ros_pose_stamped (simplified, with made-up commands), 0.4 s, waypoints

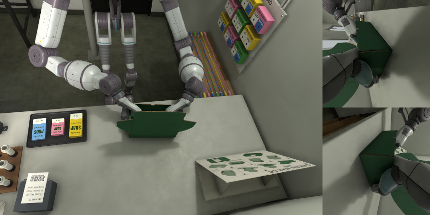R 716 8 31, 80 -15 -59, 16 99 -4, 19, tips 21 38 154, 30 77 155, 6 78 154. L 739 243 25, 78 0 -63, 4 100 5, 8, tips 16 -46 152, 29 -73 153, 5 -74 154. Base. Camera 1132 -73 1005, -46 23 -86, 19 97 16
right_pose: {position: {x: 0.7158, y: 0.0081, z: 0.0314}, orientation: {x: 0.061, y: 0.888, z: -0.053, w: 0.452}}
right_gripper: {position: 0.0189}
right_thumb: {thumb_x: 0.0209, thumb_y: 0.0382, thumb_z: 0.1541}
right_index: {index_x: 0.0295, index_y: 0.0774, index_z: 0.1545}
right_middle: {middle_x: 0.0059, middle_y: 0.0775, middle_z: 0.1543}
left_pose: {position: {x: 0.7387, y: 0.2426, z: 0.0252}, orientation: {x: 0.028, y: 0.902, z: 0.013, w: 0.431}}
left_gripper: {position: 0.0076}
left_thumb: {thumb_x: 0.0163, thumb_y: -0.0455, thumb_z: 0.1517}
left_index: {index_x: 0.0293, index_y: -0.0728, index_z: 0.1526}
left_middle: {middle_x: 0.0053, middle_y: -0.0743, middle_z: 0.1539}
base: {forward: 0.0000, left: 0.0000, turn_left: 0.000}

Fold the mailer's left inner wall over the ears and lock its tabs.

right_pose: {position: {x: 0.7189, y: 0.0091, z: 0.0269}, orientation: {x: 0.056, y: 0.883, z: -0.050, w: 0.463}}
right_gripper: {position: 0.0181}
right_thumb: {thumb_x: 0.0219, thumb_y: 0.0390, thumb_z: 0.1530}
right_index: {index_x: 0.0295, index_y: 0.0773, index_z: 0.1545}
right_middle: {middle_x: 0.0059, middle_y: 0.0772, middle_z: 0.1544}
left_pose: {position: {x: 0.7444, y: 0.2423, z: 0.0300}, orientation: {x: 0.035, y: 0.883, z: 0.003, w: 0.468}}
left_gripper: {position: 0.0117}
left_thumb: {thumb_x: 0.0162, thumb_y: -0.0442, thumb_z: 0.1515}
left_index: {index_x: 0.0294, index_y: -0.0762, index_z: 0.1528}
left_middle: {middle_x: 0.0053, middle_y: -0.0757, middle_z: 0.1537}
base: {forward: 0.0001, left: 0.0000, turn_left: 0.000}
